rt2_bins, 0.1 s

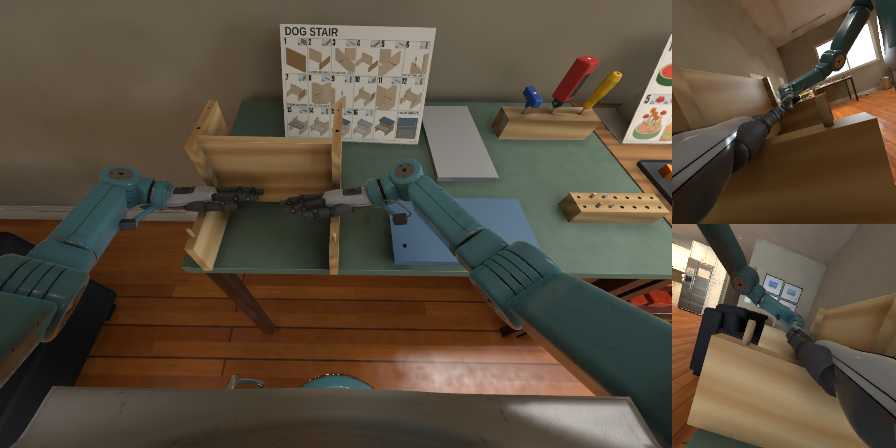R 464 39 841, -35 47 -81, 21 88 42, 29, tips 56 104 74, 26 142 100, 4 153 102. L 478 254 841, -23 -53 -82, -39 82 -42, 29, tips 56 -104 74, 27 -143 97, 4 -153 102. Base. Camera 126 -1 1370, 56 1 -83, 2 -100 0

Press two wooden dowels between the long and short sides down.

0 136 130 143 125 119 128 178 128 128 128 128 128 128 128 128 128 136 130 141 134 117 128 176 128 129 128 128 128 128 128 128 128 128 128 128
